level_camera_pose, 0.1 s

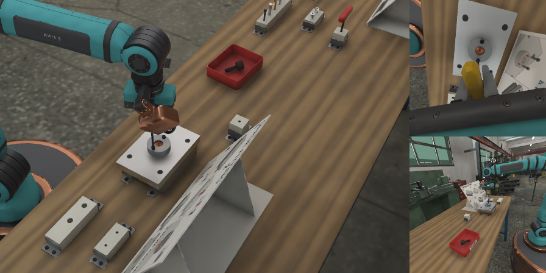R -110 882 853, -1 100 0, 99 1 -12, 17. Camera 1041, 1 73 68, 100 -2 0
R473721463499600500599501488017

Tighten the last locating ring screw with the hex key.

R472721463501600500589499546001
